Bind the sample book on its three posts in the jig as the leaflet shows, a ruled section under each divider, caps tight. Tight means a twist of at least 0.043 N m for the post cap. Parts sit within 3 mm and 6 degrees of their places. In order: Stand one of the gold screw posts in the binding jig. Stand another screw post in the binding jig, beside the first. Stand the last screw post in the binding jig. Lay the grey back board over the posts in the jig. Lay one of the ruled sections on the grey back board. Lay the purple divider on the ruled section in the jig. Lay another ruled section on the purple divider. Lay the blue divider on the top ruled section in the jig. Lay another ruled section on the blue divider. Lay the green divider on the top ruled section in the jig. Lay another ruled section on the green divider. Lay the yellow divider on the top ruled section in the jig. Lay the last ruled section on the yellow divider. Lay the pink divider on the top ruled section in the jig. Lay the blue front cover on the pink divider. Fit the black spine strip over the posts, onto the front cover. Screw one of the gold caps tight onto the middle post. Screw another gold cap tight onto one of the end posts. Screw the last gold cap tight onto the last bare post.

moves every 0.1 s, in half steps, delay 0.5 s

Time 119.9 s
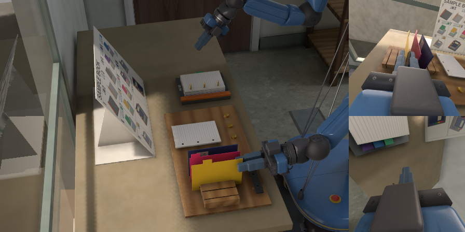C539 R503744657437576486424436490000e613727682 L526746502402510486486500599009e637728568

L500480500
L502456501
L502430501
L504410501
L504398501
L502394501
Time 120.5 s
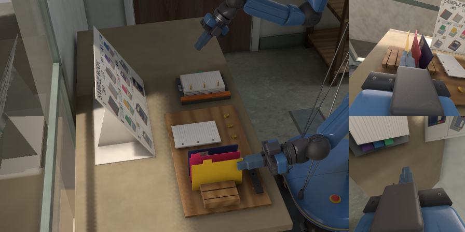C539 R503744657437576486424436490000e613727682 L526746502402510486486500599000e637728568

L502392501
L503396505498500499500
L498412520491502495500
L494432540483502493500
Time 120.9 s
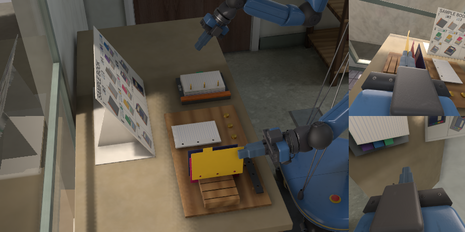C539 R503744657437576486424436490000e613727682 L526732502402511486486500599000e638729569

L492456554479502492500
L491476558478502489500
L492488548480502490500
L492496539483502493500
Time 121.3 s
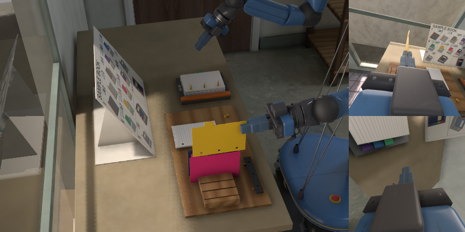C539 R503744656437576486424436490000e613727682 L527708503402511485485501599000e636728567

L493502546481502492500
L490504562476504489500
L490512583469504486500
L490520597464504487500
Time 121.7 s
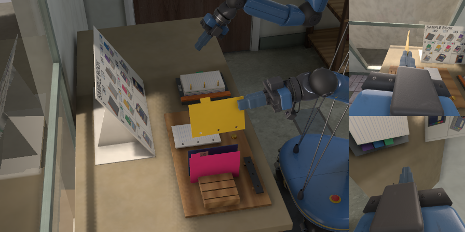C539 R503744657437576486424436490000e613727682 L525698513402516485487516598000e635728568

L492528604462506489500
L494532603461508490500
L497540599463508491500
L498544598462506493500
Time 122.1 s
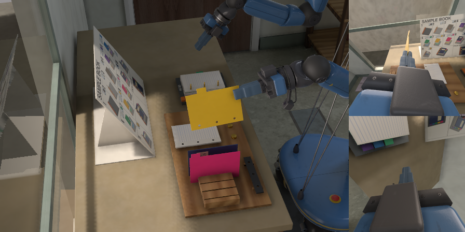C539 R503744656437576486424436489000e613727682 L524698524404520484491532594000e636729572

L499544596462506493500
L499546596462508493500
L499548596464508494500
L499550596466506496500
